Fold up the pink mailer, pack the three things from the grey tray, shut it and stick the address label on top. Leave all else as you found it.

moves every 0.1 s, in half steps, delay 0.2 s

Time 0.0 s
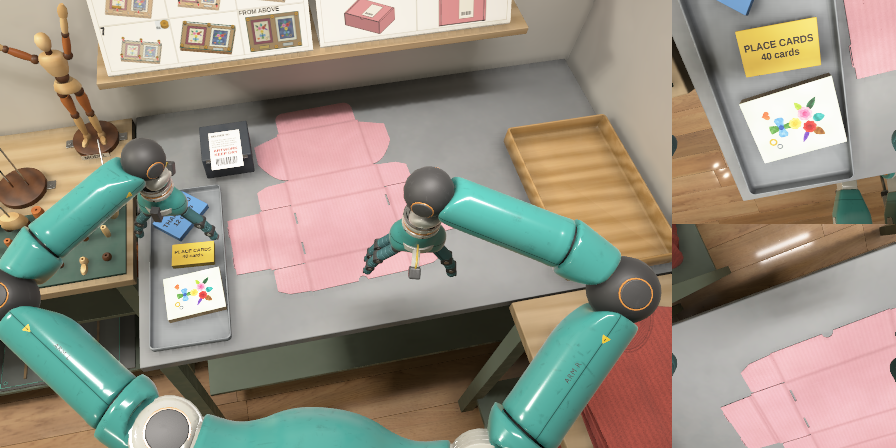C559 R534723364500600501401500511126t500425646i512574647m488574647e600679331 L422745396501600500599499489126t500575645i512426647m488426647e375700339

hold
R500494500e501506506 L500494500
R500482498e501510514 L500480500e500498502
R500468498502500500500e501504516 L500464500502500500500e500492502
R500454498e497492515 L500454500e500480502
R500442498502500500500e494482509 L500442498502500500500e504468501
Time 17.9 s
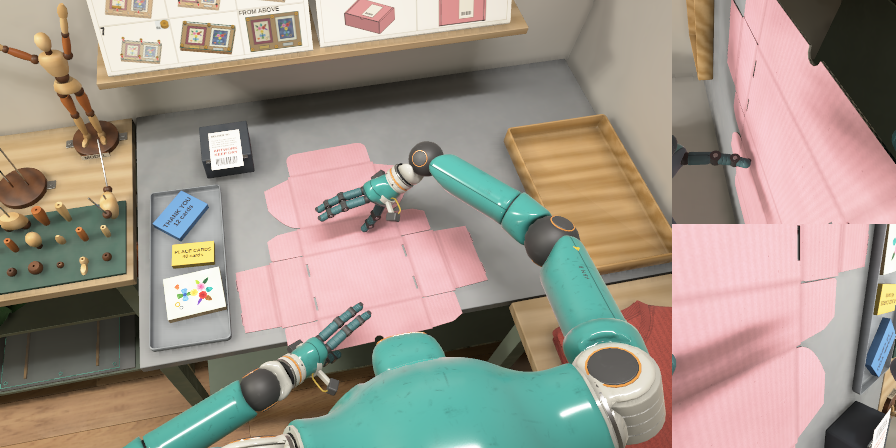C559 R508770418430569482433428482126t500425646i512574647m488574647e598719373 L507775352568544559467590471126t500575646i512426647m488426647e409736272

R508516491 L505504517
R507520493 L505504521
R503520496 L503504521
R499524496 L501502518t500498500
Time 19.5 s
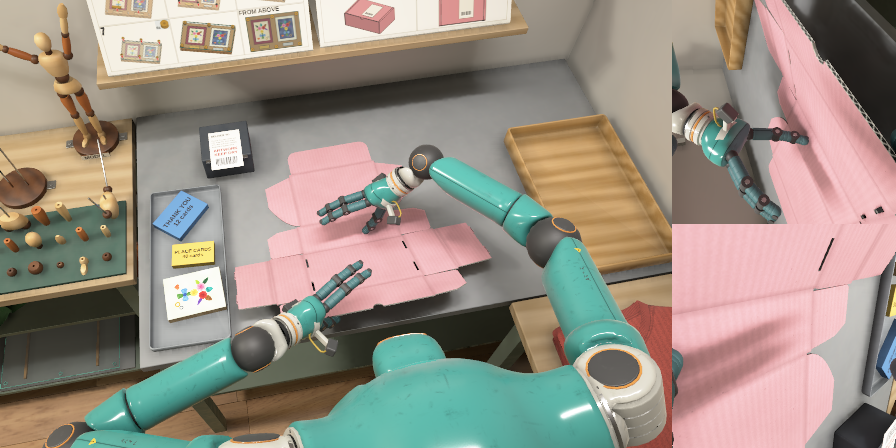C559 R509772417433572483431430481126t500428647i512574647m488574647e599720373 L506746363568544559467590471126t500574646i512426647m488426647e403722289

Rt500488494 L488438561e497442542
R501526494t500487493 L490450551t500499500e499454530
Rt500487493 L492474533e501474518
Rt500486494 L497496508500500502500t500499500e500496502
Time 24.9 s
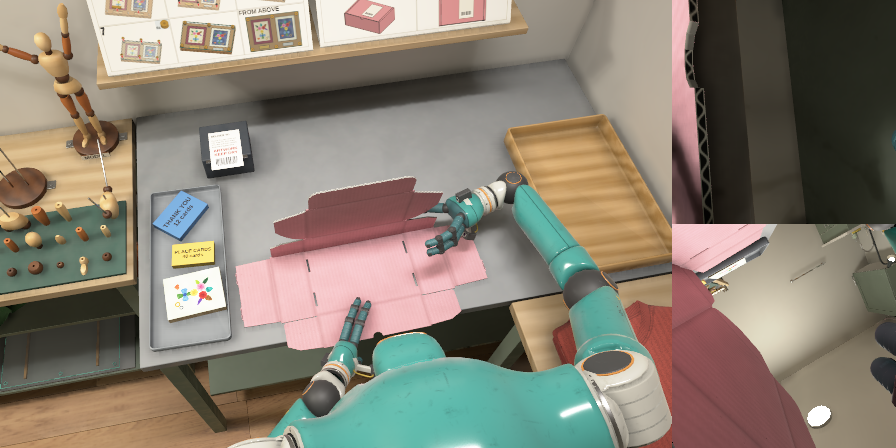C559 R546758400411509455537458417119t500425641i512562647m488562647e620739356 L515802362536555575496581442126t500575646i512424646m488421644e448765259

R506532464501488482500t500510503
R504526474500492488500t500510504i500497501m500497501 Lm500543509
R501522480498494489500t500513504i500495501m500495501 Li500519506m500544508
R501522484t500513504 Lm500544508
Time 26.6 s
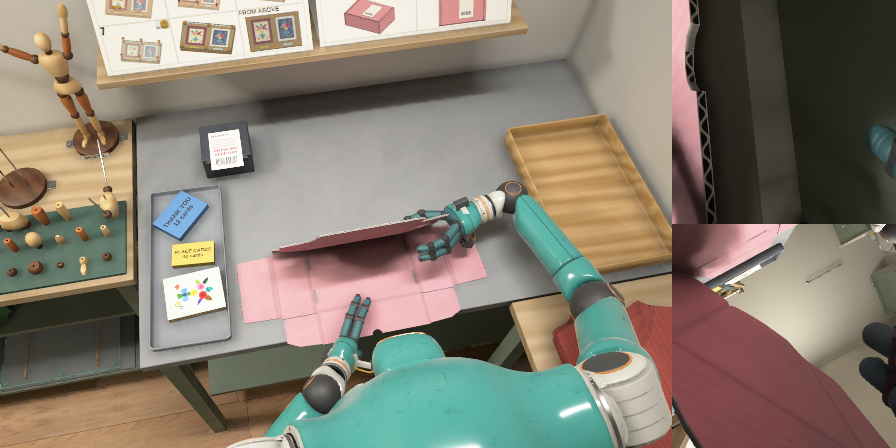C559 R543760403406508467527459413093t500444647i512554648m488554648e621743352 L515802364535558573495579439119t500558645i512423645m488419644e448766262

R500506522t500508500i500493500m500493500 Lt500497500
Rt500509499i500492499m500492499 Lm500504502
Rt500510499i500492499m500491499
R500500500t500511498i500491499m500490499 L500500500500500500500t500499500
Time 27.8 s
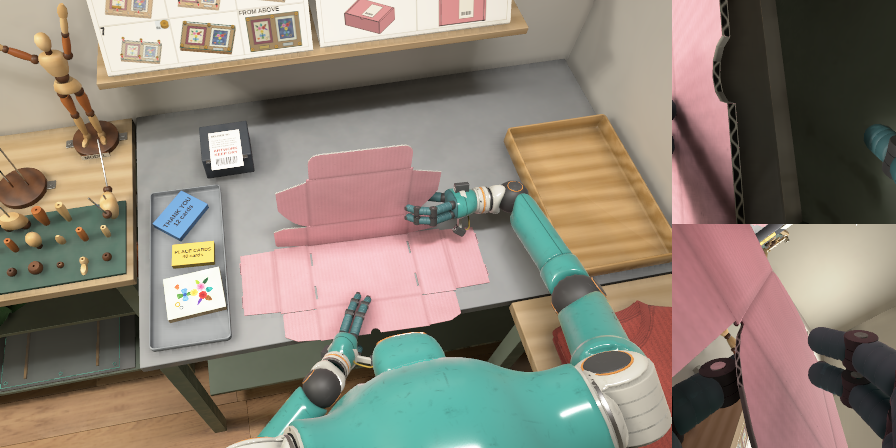C559 R544762421401501490509449415028t500477643i512523645m488523645e614741356 L515800365535559572495579438113t500558646i512429647m488425646e447766264

R588492470472494475500 L500464488504510501500t500499501i500501501m500503501
R573496451470494471500e592486460 L500468488508516501500t500498501i500502501
R546502441466500470500e592490448 L498480489512524502500t500500499i500505499m500505499
R520510440466506472500 L498490489516530501500t500496498i500507498m500508498
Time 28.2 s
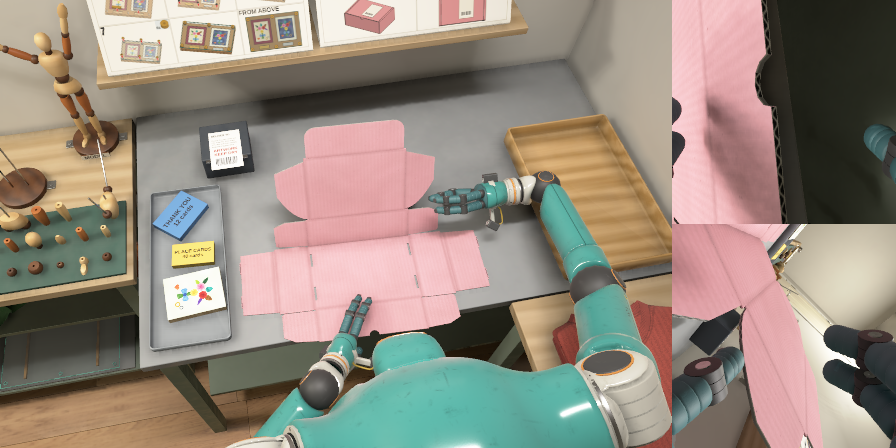C559 R562761423401512489499430429047t500467646i512531647m488532647e624737356 L515794362537559571492579439110t500558647i512431648m488431648e444764263

R494514448466514474500 L496494489518534501500i500507498m500507498
R479516458463520478500 L498496488518536501500t500496500i500508499m500509499
R472516463463524478500 L498498488516536501500t500497500i500510500m500511500
R465518468465524478500 L498494489516532501500t500496500i500511500m500512500
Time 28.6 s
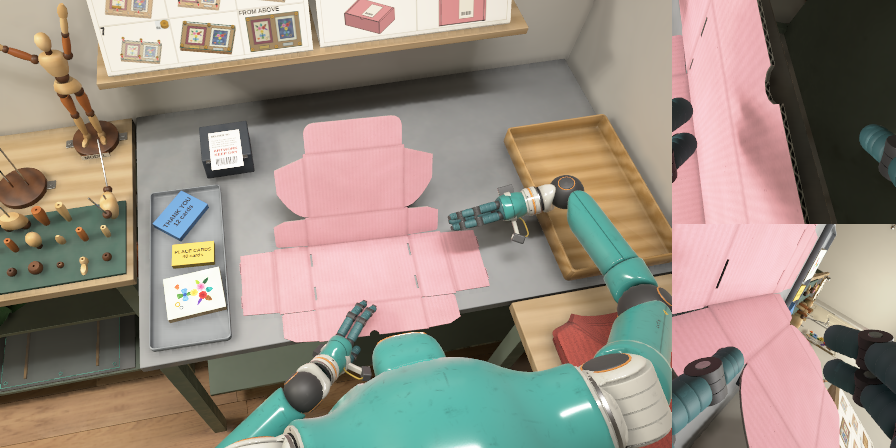C559 R568763411405531489479417448048t500467646i512532647m488532647e641735345 L515790360551552568479585451098t500554645i512439647m488439647e431758267

R454518474469522481500 L497488495514526502500t500495500i500511500m500512500
R438520480473520481500e504484511 L496482501510520502500t500495500i500511500m500512500
R421518489478518484500e485488528 L497480506504512501500t500494500i500511500m500510500
R405518496482516489500e467498539 L499484506t500494500i500505500m500505500
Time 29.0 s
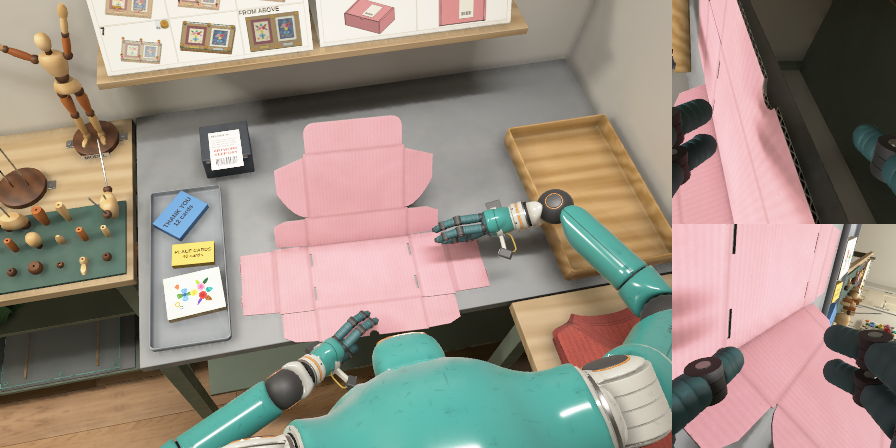C559 R560767404410544496458413476048t500467646i512532647m488532647e648733341 L514788357566545561468589468081t500550646i512451647m488452647e419748276

R397518499484514489500 L500492502500502500500t500493500i500504500m500503500
R397522499486512489500 Lt500496500i500506499m500507499
R398520501491508490500 L500498500t500482497i500518497m500518497
R407524501493504491500 Lt500496500i500503500m500503500
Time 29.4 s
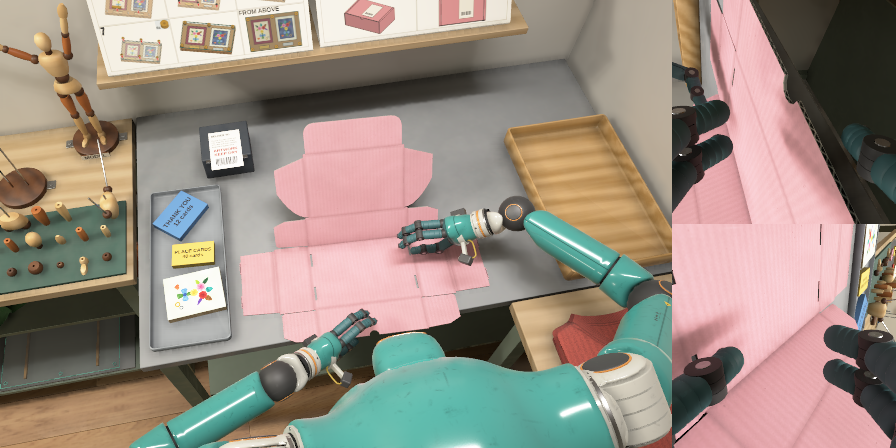C559 R541772402415553499447415494048t500467646i512532647m488532647e641731348 L514785358569544558466590472065t500543646i512460647m488461647e415744280

R429524500 Lt500502500i500495501m500494501
R453526500
R478526500500500498500
R494522501
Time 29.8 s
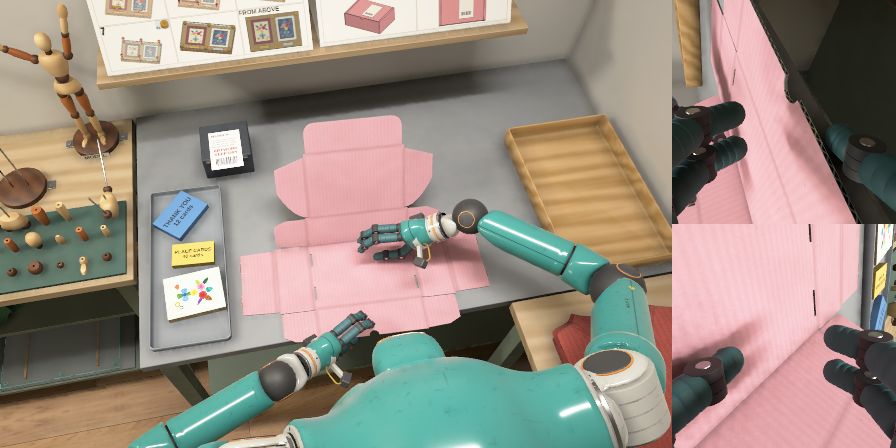C559 R521777402419558500442419500048t500467646i512532647m488532647e628734356 L514785358569544558466590472051t500535645i512467646m488468646e415743280

R500520500
R500518498
Rt500493501
Rt500490502
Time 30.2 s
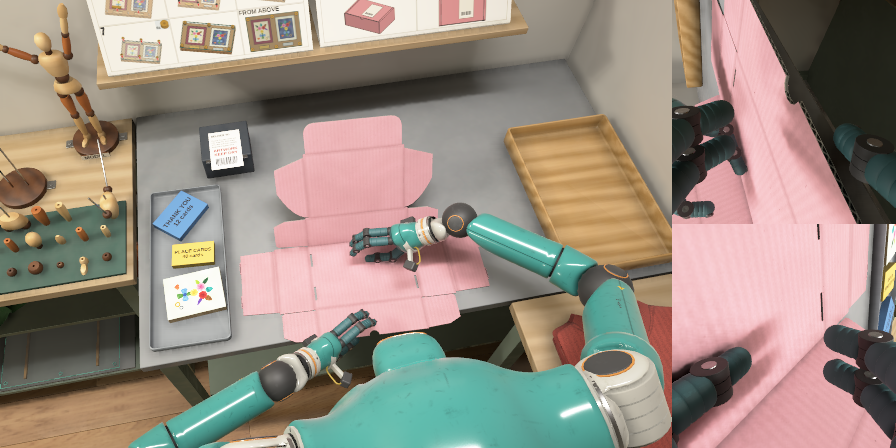C559 R518780402419559500441419500042t500473644i512532647m488532647e624736357 L514785358569544558466590472059t500539645i512463647m488463647e415743280

R498512498t500488502
Rt500487503
Rt500485503
Rt500484503
Rt500483503 L497500504
Rt500481503
Rt500480503 L499500504
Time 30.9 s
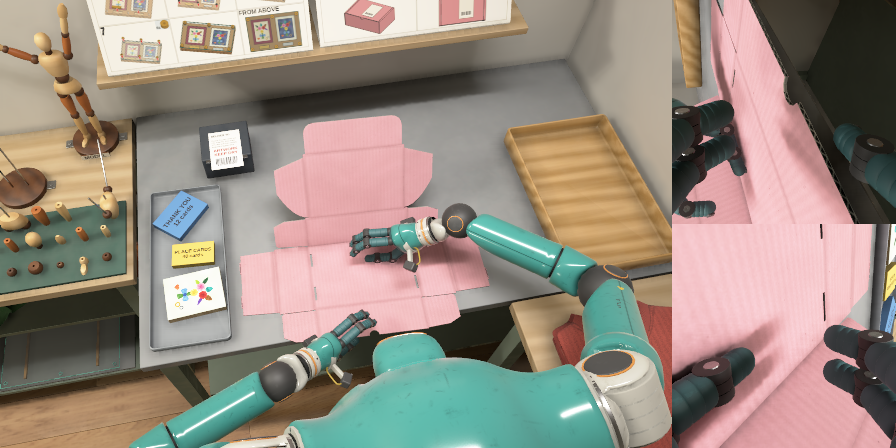C559 R518780402419559500441419500041t500474644i512532647m488532647e624736357 L514785358569544558466590472059t500539645i512463647m488463647e415743280

Rt500480503
Rt500479502
Rt500478502
R500520498t500478502 L497494506500504500500
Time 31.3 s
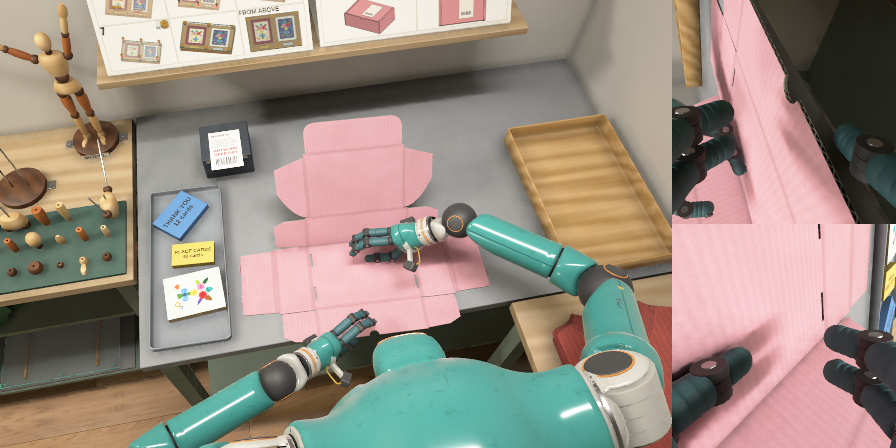C559 R518780402419559500441419500043t500472645i512532647m488532647e624735357 L514785358569544558466590472059t500539645i512463647m488463647e415743281

R500526498t500477502 L496488512500508500500
R500528498t500476502 L493474517500510502500
Rt500475502 L492456523497512504500
Rt500474502 L495442532493510507500
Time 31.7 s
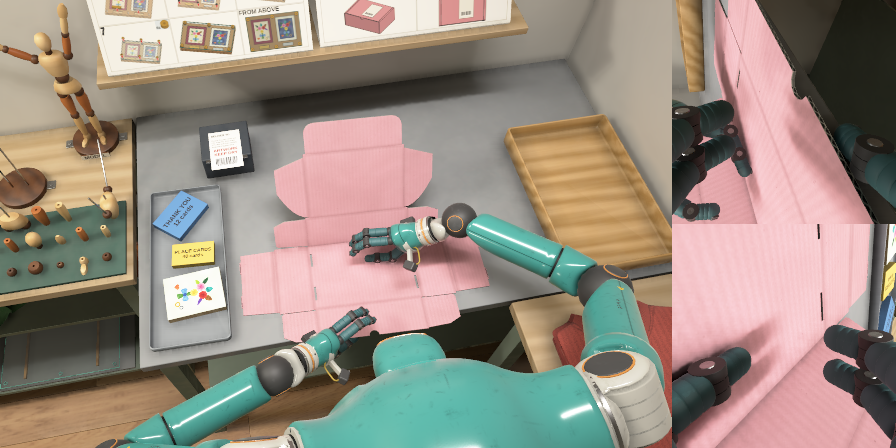C559 R518780402419559500441419500043t500472644i512532647m488532647e624735357 L514783359571544555465590473059t500539645i512463647m488463647e414741284

Rt500473502 L499434542489508514500t500498500
L498438562490506521500t500492500
Rt500472501 L496454570488506524500t500492500
L488474573488506524500t500492500
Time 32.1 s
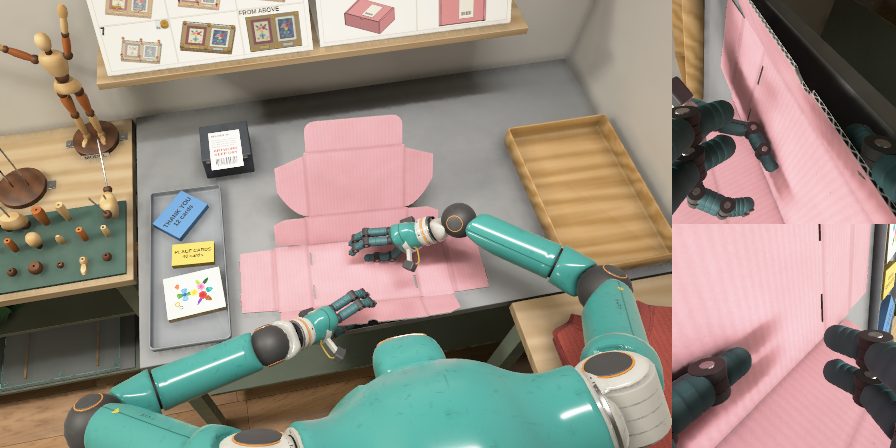C559 R518780402419559501441419499043t500472644i512532647m488532647e624736357 L513771366570553547457585470064t500544645i512462647m488463647e408727299

Rt500471501 L475492577490506523500t500493500
L466506573490506521500t500493500
Rt500471501 L459518564493504519500t500496500
Rt500470501 L461524550496502513500e514464529
